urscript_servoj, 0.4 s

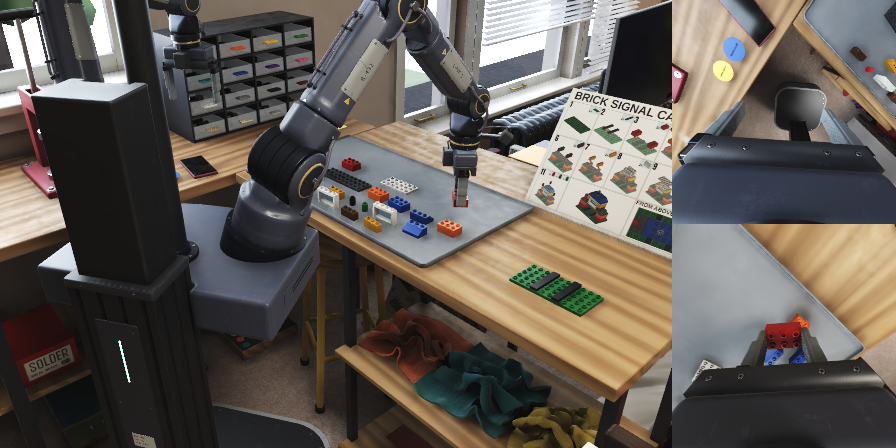R joints 20 30 -23 95 -6 45 44, 402 -478 89, 0 0 -100, -98 -20 0, 46. L joints -20 17 -9 98 -18 71 19, 433 186 269, 0 0 -100, 0 -100 0, 110. Torso joints 529. Base. Camera -863 -585 700, 84 27 -48, 29 -96 -3
servoj([0.3434, 0.5249, -0.3947, 1.6558, -0.1063, 0.7789, 0.7681]) # right
rq_move(148) # right
servoj([-0.3510, 0.2952, -0.1502, 1.7044, -0.3167, 1.2357, 0.3243]) # left
rq_move(0) # left
set_torso([0.529])
set_base([0.000, 0.000, 0.0000])

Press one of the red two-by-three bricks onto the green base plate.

servoj([0.5404, 0.4972, -0.4468, 1.6213, -0.0087, 0.7853, 0.7291]) # right
rq_move(171) # right
set_base([0.000, 0.000, -0.0001])
